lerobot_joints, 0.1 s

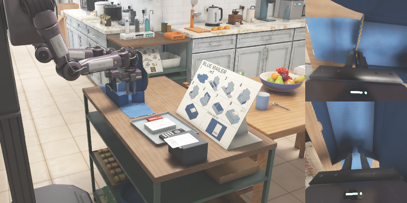R joints 15 -5 -12 78 -25 -94 -51, 503 -81 931, 0 1 -100, 100 -1 0, 25. L joints 6 -1 -14 83 0 -87 14, 477 127 891, 3 0 -100, 0 -100 0, 16. Torso joints 921. Base. Camera -99 -1612 1545, 40 84 -38, 90 -43 -1
{"right_j1.pos": 14.8, "right_j2.pos": -5.2, "right_j3.pos": -12.3, "right_j4.pos": 78.0, "right_j5.pos": -25.1, "right_j6.pos": -93.7, "right_j7.pos": -51.1, "right_grip.pos": 23, "left_j1.pos": 6.1, "left_j2.pos": -0.9, "left_j3.pos": -14.4, "left_j4.pos": 83.0, "left_j5.pos": 0.0, "left_j6.pos": -87.3, "left_j7.pos": 14.3, "left_grip.pos": 15, "t1.pos": 920.6, "forward.pos": 0.0, "left.pos": 0.0, "turn_left.pos": 0.0}

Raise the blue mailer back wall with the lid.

{"right_j1.pos": 15.0, "right_j2.pos": -4.7, "right_j3.pos": -12.6, "right_j4.pos": 76.4, "right_j5.pos": -24.8, "right_j6.pos": -92.4, "right_j7.pos": -51.0, "right_grip.pos": 23, "left_j1.pos": 5.9, "left_j2.pos": -0.7, "left_j3.pos": -14.7, "left_j4.pos": 83.3, "left_j5.pos": 0.0, "left_j6.pos": -86.5, "left_j7.pos": 14.3, "left_grip.pos": 15, "t1.pos": 920.0, "forward.pos": 0.0, "left.pos": 0.0, "turn_left.pos": 0.0}
